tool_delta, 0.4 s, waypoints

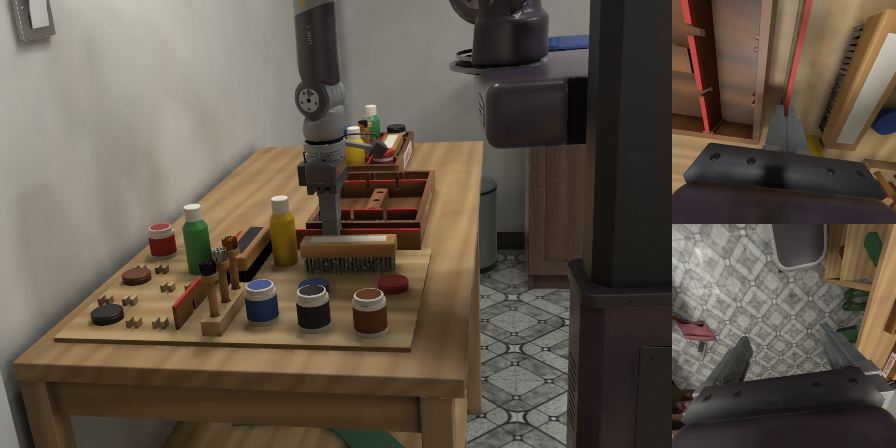R 575 126 1257, 0 100 0, -100 0 9, 94. L -41 433 1218, 0 100 0, -20 0 -98, 4. Base. Camera 480, -3 33 94, 100 8 0

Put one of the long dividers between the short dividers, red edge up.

R500500500 L500495452500499500496 B500500500
